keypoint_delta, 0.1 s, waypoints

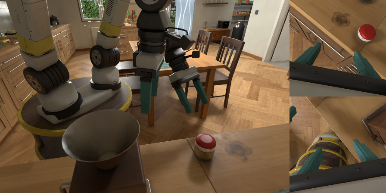R 7 239 399, -6 100 4, -26 3 -96, 80. L 189 339 518, 38 79 -48, -79 0 -62, 86. Camera 432, -1 50 87, 100 3 0

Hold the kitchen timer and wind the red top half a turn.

R549522506492500501510501497 L493536489497467470511469451
